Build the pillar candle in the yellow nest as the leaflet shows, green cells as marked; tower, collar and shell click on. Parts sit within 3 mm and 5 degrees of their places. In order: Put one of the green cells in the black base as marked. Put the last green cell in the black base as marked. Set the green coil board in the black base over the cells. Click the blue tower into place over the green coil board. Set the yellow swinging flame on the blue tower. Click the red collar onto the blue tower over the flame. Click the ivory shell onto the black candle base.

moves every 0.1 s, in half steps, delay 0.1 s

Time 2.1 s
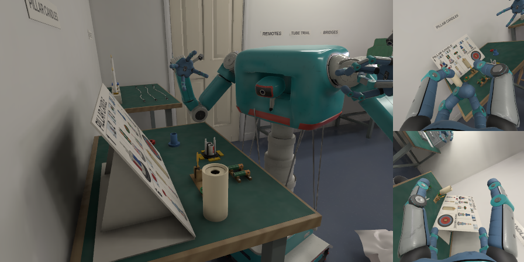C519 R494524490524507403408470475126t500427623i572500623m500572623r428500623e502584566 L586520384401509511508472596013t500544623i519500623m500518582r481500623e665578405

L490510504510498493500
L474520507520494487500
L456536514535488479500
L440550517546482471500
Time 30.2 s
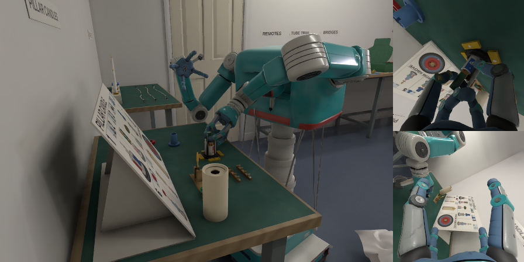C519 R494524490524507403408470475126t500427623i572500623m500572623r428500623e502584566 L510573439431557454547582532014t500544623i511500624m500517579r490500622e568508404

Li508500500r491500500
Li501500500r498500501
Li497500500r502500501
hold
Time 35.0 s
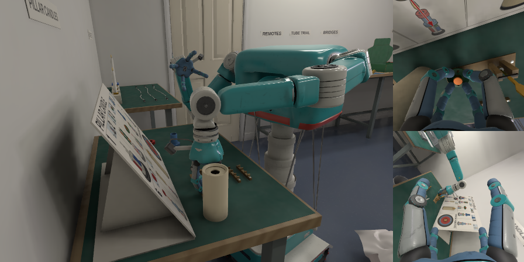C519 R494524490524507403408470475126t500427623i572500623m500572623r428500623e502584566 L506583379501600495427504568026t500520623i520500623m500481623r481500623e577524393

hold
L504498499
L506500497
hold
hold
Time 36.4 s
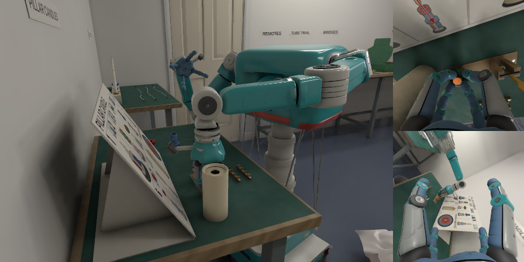C519 R494524490524507403408470475126t500427623i572500623m500572623r428500623e502584566 L507583378500600495427504568023t500519623i514500624m500482623r486500624e578524392

Lt500486493i481500487m500521489r518500488
Li481500488r519500489
Lt500493496
Lt500494497
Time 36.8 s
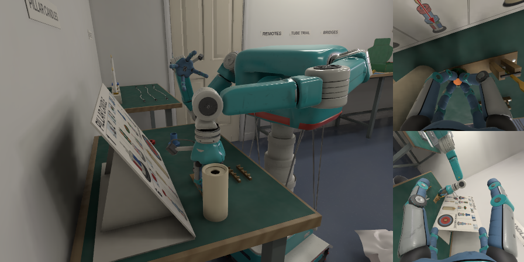C519 R494524490524507403408470475126t500427623i572500623m500572623r428500623e502584566 L507583378500600495427503568012t500511620i512500622m500485622r487500622e578524392

L501492501
L501482501m500519489
L500466500r519500489
L500452500
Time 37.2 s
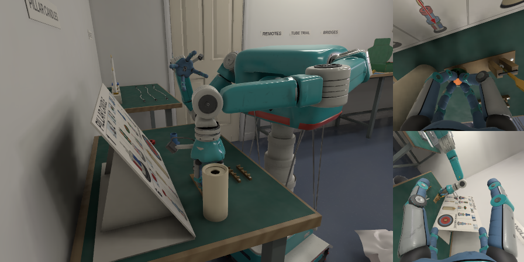C519 R494524490524507403408470475126t500427623i572500623m500572623r428500623e502584566 L507581378500600495427503568012t500511620i512500622m500485622r487500623e578523392

L500452500m500519490
L503462500
L503474500i482499489
Li482499489
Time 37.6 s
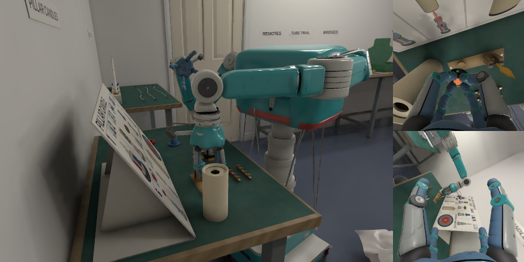C519 R494524490524507403408470475126t500427623i572500623m500572623r428500623e502584566 L507572378500600495427503568012t500511620i512500622m500485622r487500623e578519392

Li482499489r519499488
Li482499489r519499488
Li482499489r519499488
hold
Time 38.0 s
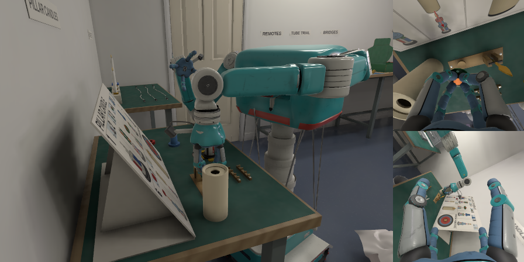C519 R494524490524507403408470475126t500427623i572500623m500572623r428500623e502584566 L507572378500600495427503568012t500511620i512500622m500485622r487500622e578518392

L501496504
L505490512499498499500
L510482523
L517474545500496500500
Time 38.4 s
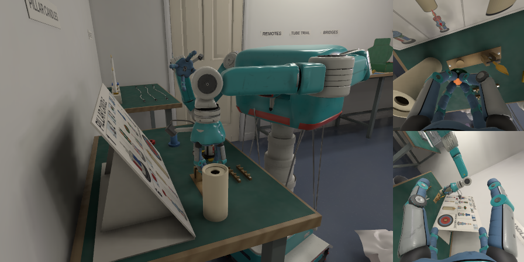C519 R494524490524507403408470475126t500427623i572500623m500572623r428500623e502584566 L507571380501600495426504567012t500511620i512500622m500485622r487500622e578518392

L520466563500494500500t500495497i482499489m500519489r519499488
L521464576500492500500i482499489r519499488
L519468583500492500500i482499489r519499489
L515474587499492499500t500495498i482499489r519499489
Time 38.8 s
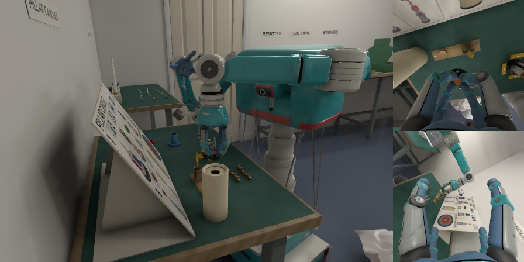C519 R494524490524507403408470475126t500427623i572500623m500572623r428500623e502584566 L511565395501600495423504564012t500511620i512500622m500485622r487500622e582514389

L512480590500490497500i482498489r519498489
L506488592501490499500i482498489r519498489
L499496591500492500500i482498489r519498488
L495504589499492499500i482498489r519498488
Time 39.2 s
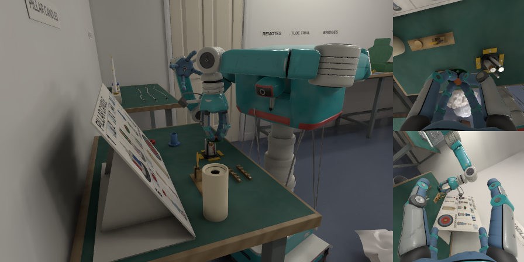C519 R494524490524507403408470475126t500427623i572500623m500572623r428500623e502584566 L513562414502600495419504558012t500511620i512500622m500485622r487500622e580512391

L492512589499492499500i482498489r519498488
L490518577500492500500i482498489r519498488
L489520562500494500500i482498489r519498488
L491516541i482498489r519498488
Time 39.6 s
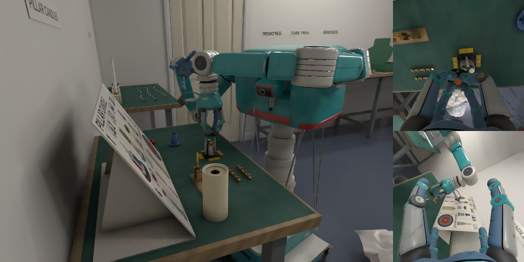C519 R494524490524507403408470475126t500427623i572500623m500572623r428500623e502584566 L510565433502600495416505553012t500511620i512500622m500485622r487500622e572513398

L495512521501498501500i482498489r519498488
L500506508i482498489r519498488
Li482498489r519498488
Li482498489r519498488
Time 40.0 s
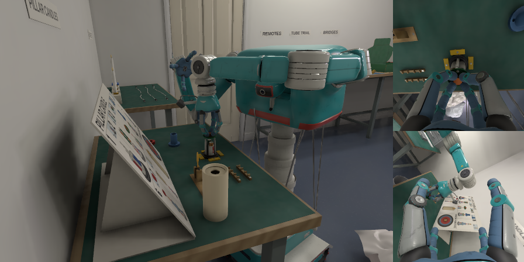C519 R494524490524507403408470475126t500427623i572500623m500572623r428500623e502584566 L509568437502600495415504552012t500511620i512500622m500485622r487500622e569515401

Li482498489r519498488
Li482498489r519498488
L503498497500498500500i482498489r519498488
L503500494i482498489r519498488
L503502497500498500500i482498489r519498488
L501504501i482498489r519498488
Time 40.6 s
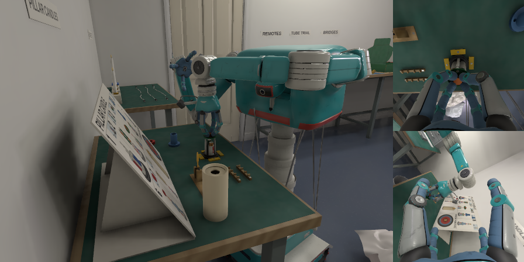C519 R494524490524507403408470475126t500427623i572500623m500572623r428500623e502584566 L509568436502600495414504552012t500511620i512500622m500485622r487500622e569515401

L501510501i482498489r519498488
L500512500i482498489r519498488
L501510501i482497489r519498488
L501506501i482497489r519497488
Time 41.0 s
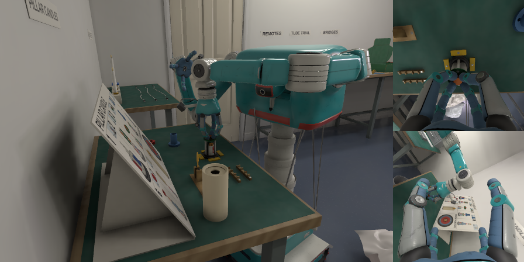C519 R494524490524507403408470475126t500427623i572500623m500572623r428500623e502584566 L509571436502600495414504551012t500511620i512500622m500485622r487500622e569517401

L501502501i482497489r519497488
Li482497489r519497488
Li482497489r519497488
Li482497489r519497488
R500498500501500501500t500504500i496500500m500496500r504500500 Lt500496498i486498493m500515493r515498492
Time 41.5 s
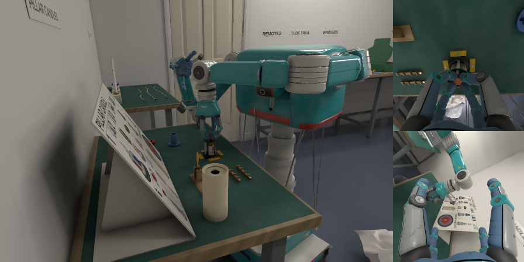C519 R494524490524507403408470475126t500427623i572500623m500572623r428500623e502584566 L509572436502600495414504551012t500511620i512500622m500485622r487500622e569517401

R497508494507502505500t500512500i488500500m500488500r512500500 Lt500499500i495499498m500505498r505499498
R493520487517506509500 L501496501t500501500i501500500m500499500r499500500
R487538477531510515500t500510499i489500499m500489499r511500499 Lt500502500i502500500m500498500r498500500
R480554467543512520500t500507499i490500499m500490499r510500499
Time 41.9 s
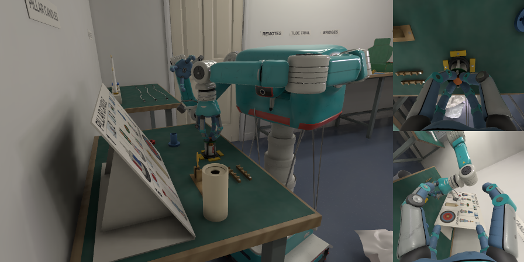C519 R493528488521518404409468474110t500438623i561500624m500561624r439500624e501583567 L509572436502600495414504551015t500512621i514500623m500483623r485500623e569517401

R476562462549514523500t500506500i489500500m500489500r511500500 L500496500r499500499
R475566461551514526500t500505500i488500500m500488500r512500500e457454486 L501494499
R473566459553512525500t500506500i487500500m500487500r513500500 L503486500
R475566458554512523500t500507500i488500500m500488500r512500500 L504478499500502500500t500502501i503500500r498500501
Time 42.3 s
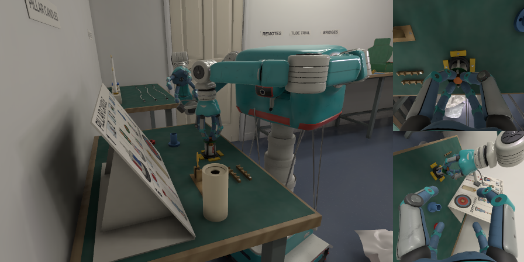C519 R487544480505555416413462470090t500445623i549500623m500549623r451500623e491574567 L509571436502600495414504551017t500513621i515500623m500483623r484500622e569517401

R475568458556512525500t500508500i488500500m500488500r512500500 L513468488497508503500t500503502
R476568457554510523500t500509500i488500500m500488500r512500500 L528464474495516507500t500504502i504500500m500499500r498500501
R478564458552508520500t500509500i488500500m500488500r512500500e474442445 L546468455494526511500t500504501r498500500
R480560461549508518500t500510500i495500500m500495500r505500500e480440445 L560476439491536514500t500503501e576478435
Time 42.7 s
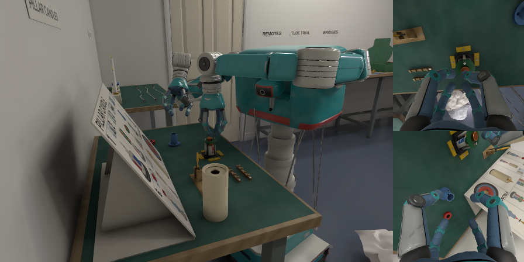C519 R481560471488583446417462460067t500455623i536500623m500536623r464500623e484562557 L513565432498600493419503559020t500516622i517500623m500482623r483500623e573514397

R484544471538506514500t500512500i495500500m500495500r505500500e486450456 L569480431489542515500r499500500
R491526481524504511500t500512500i496500500m500496500r504500500e490460471 L575482428487546515500
R496512493513502505500t500504499i492500498m500492498r508500498e493478487 L575484428485546514500
R500502500t500518493i471500487m500471487r529500487 L572482428482544513500
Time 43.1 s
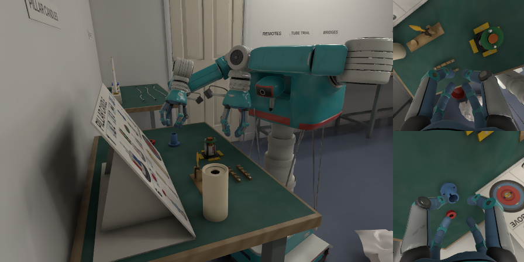C519 R477570466477593470418465454047t500468623i529500623m500529623r471500623e480550547 L529561416483598487442501582023t500519623i519500623m500482623r482500623e592510383

Rt500503500i495500499m500495499r505500499 L571484429481542512500
Rt500517494i480500491m500480491r520500491 L563486436483538511500
Rt500495504i515500506m500515506r485500506 L549488452487528507500
L532492470490518504500
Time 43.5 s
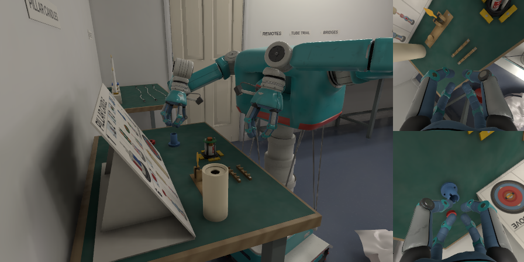C519 R477570466478593470418465454019t500480620i512500617m500512617r488500617e480550547 L543558401470593481469509594023t500519623i519500623m500482623r481500623e618507375

Rt500491504i516500506m500516506r484500506 L516494485
hold
L500498500500500500500
hold
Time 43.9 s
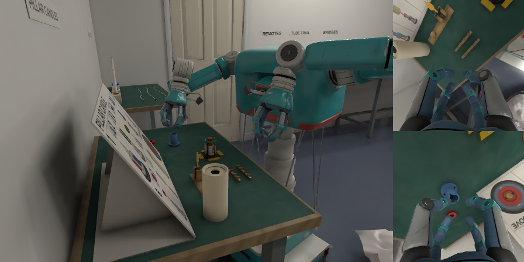C519 R477570466478593470418465454041t500472623i527500623m500527623r473500623e480550547 L546558398468592479474512596023t500519623i519500623m500482623r481500623e626506374

hold
L501496501
R503496500
R503494500
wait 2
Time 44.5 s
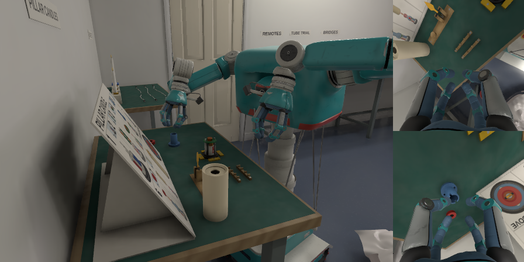C519 R477570466478593470418465454042t500472623i527500623m500527623r473500623e480550547 L546558398468592479474512596023t500519623i519500623m500482623r481500623e626506374

hold
R503502500506500495500e496484496
R503508497516500488500e491466487
R502516496528500480500e493452471
R502522496535498476500e497448459
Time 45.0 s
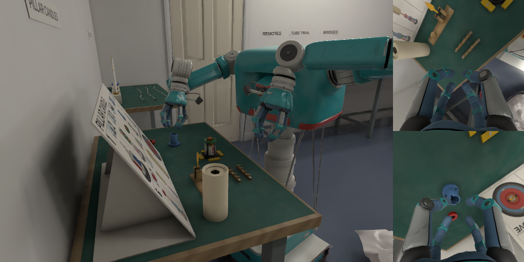C519 R477571465482595475417472452042t500472623i527500623m500527623r473500623e479546545 L546557398468592479474512596023t500519623i519500623m500482623r481500623e625506374

R503522494531498477500e503458459
R503524497523500481500e506472468
R501526499513500491500e503484483
R500528500e500498497
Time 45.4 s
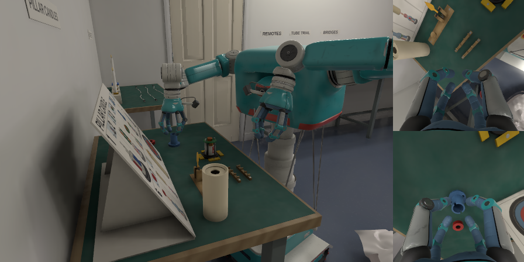C519 R478577465499600498415498448042t500472623i527500623m500527623r473500623e479537537 L546557398468592479474512596023t500519623i519500623m500482623r481500623e626506374

R501530501500500500500
R501528501
R501520501500500500500
R501510501
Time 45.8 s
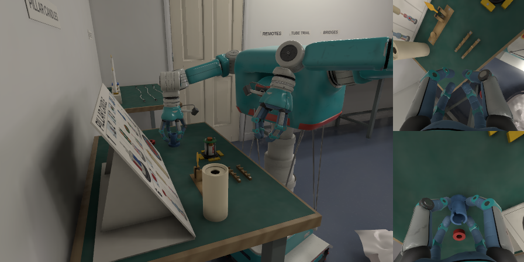C519 R478584465500600500415500448042t500472623i527500623m500527623r473500623e479538537 L546558398468592479474512596023t500519623i519500623m500482623r481500623e625506374

R503504500
hold
hold
hold
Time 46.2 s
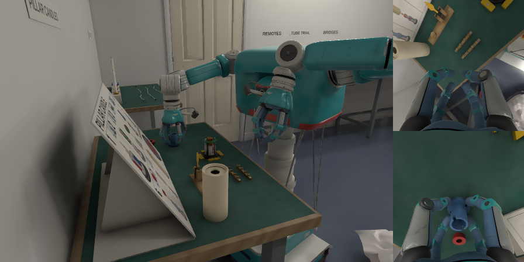C519 R478586465500600500415500448042t500472623i527500623m500527623r473500623e480539537 L546558398468592479474512596023t500519623i519500623m500482623r481500623e625506374

Rt500506500i495500500m500495500r505500500
hold
Ri495500500m500495500r505500500
Rt500506500i495500500m500495500r505500500
Rt500505500i495500500m500495500r505500500
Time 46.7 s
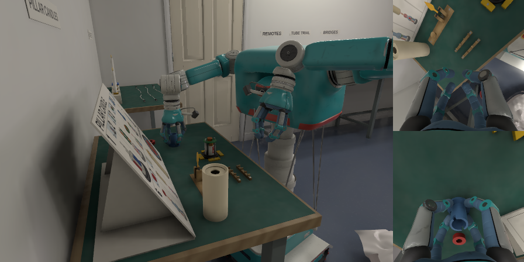C519 R478586465500600500415500448031t500478623i523500623m500523623r477500623e480539537 L546558398468592479474512596023t500519623i519500623m500482623r481500623e626506374

Rt500505500i495500500m500495500r505500500
Rt500500499i495500500m500494500r505500500
Rt500499500i494500500m500500499r506500500
Rt500509496i488500494m500488494r512500494
Rt500526484i466500475m500466475r534500475
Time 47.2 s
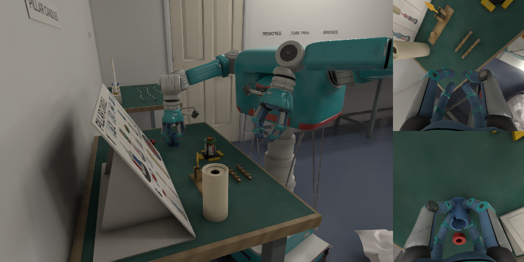C519 R478585465500600500415500448025t500481623i518500624m500519624r482500624e480539537 L546558398468592479474512596023t500519623i519500623m500482623r481500623e625506374

Rt500537469i455500450m500454452r545500450
Rt500538464i454500443m500454445r546500443
R501492501i455500445m500454446r545500445
R501482501t500536466
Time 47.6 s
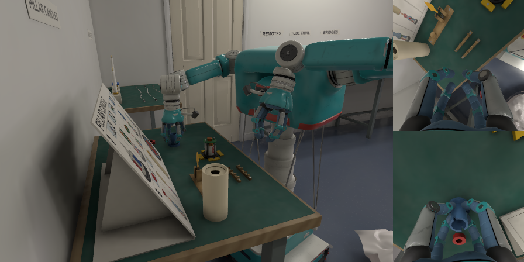C519 R478586465500600500415500448019t500485622i516500622m500517622r484500622e480539537 L546558398468592479474512596023t500519623i519500623m500482623r481500623e625506374

R501466501i455500446r545500446
R501452501
R501452501
R501464501
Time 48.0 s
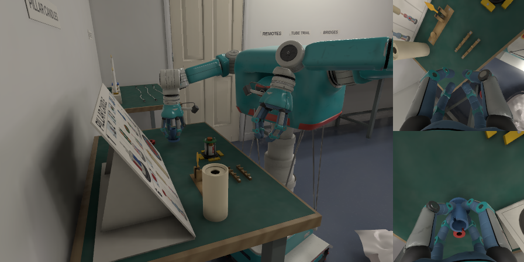C519 R478579465500600500415500448018t500485621i516500622m500517622r484500622e479536537 L546558398468592479474512596023t500519623i519500623m500482623r481500623e625506374

R500476500
hold
R501496501
hold
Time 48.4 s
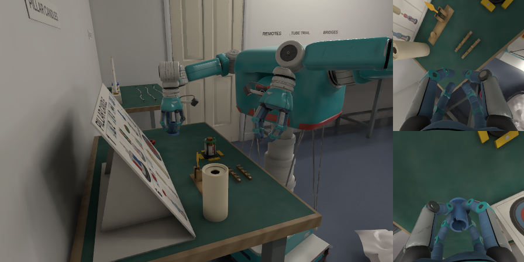C519 R478574465500600500415500448018t500485621i516500622m500517622r484500622e479533536 L546558398468592479474512596023t500519623i519500623m500482623r481500623e625506374

hold
R512490492500486500500
R523482481500468500500
R540474466500448500500
R554470455500428500500
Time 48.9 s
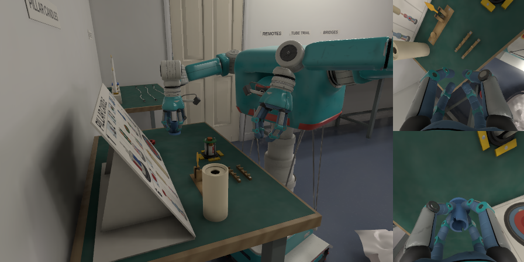C519 R480573463500600500421500438018t500485621i516500622m500517622r484500622e480532534 L546558398468592479474512596023t500519623i519500623m500482623r481500623e625506374

R561470449500416500500
R564472446499410501500
R567478443499408501500
R566486445500408500500
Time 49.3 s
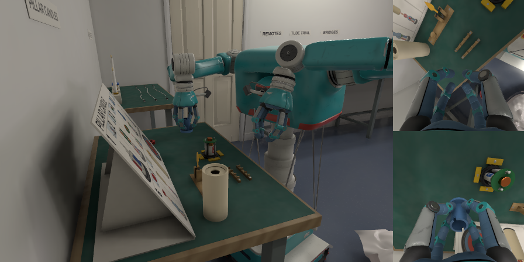C519 R493567452500600500471500404018t500485621i516500622m500517622r484500622e485528522 L546558398468592479474512596023t500519623i519500623m500482623r481500623e625506374

R562492446500412500500
R556496451499420501500
R544498465499440501500
R531498477499460501500
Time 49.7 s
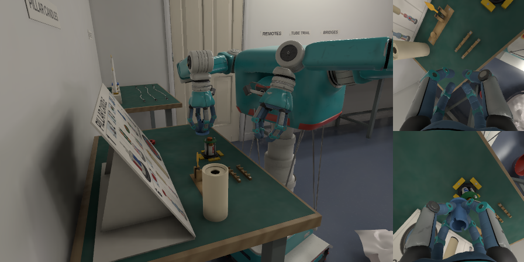C519 R506565439501600500536500407018t500485621i516500622m500517622r484500622e495524510 L546558398468592479474512596023t500519623i519500623m500482623r481500623e625506374

R515498489499480501500
hold
hold
hold
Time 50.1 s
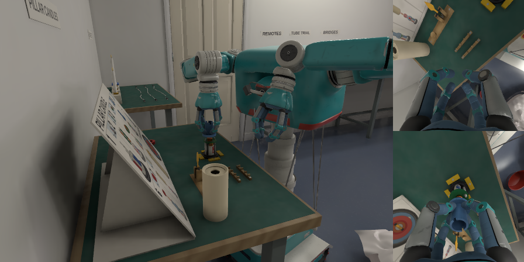C519 R510566436500600499553499415018t500485621i516500622m500517622r484500622e498523507 L546558398468592479474512596023t500519623i519500623m500482623r481500623e625506374

hold
R503498506501502499500
R504498510i455501447m500454445r545501447e493496507
R504498513501502499500
R505498512
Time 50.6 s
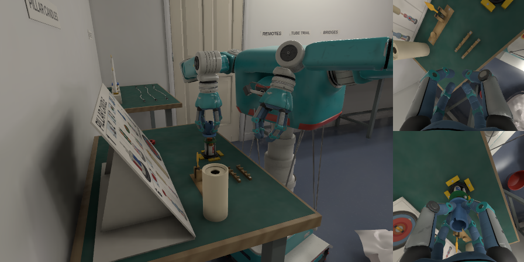C519 R510566437501600500553499415018t500485621i516500622m500517622r484500622e497523508 L546558398468592479474512596023t500519623i519500623m500482623r481500623e625506374

R504502507
R503504503
R501506501
R501504501
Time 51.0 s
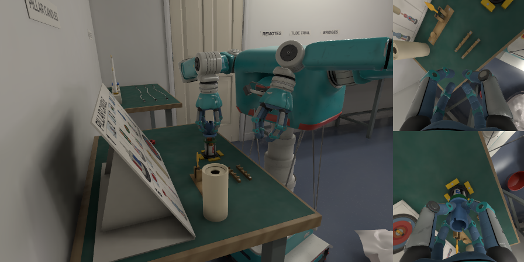C519 R511567439501600500552500415018t500485621i516500622m500517622r484500622e496524509 L546557398468592479474512596023t500519623i519500623m500482623r481500623e626506374

hold
R500498500
hold
hold
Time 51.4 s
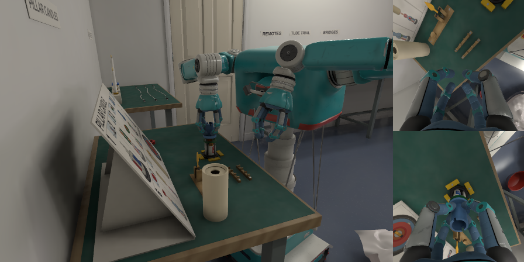C519 R511568439501600500552500415018t500485621i516500622m500517622r484500622e496524509 L546557398468592479474512596023t500519623i519500623m500482623r481500623e626506374

R503498500
R504500499t500536466i455501447r545501447
R503502500i455501448r545501448
R501502501i455501447r545501447
R501504501i455501447r545501447
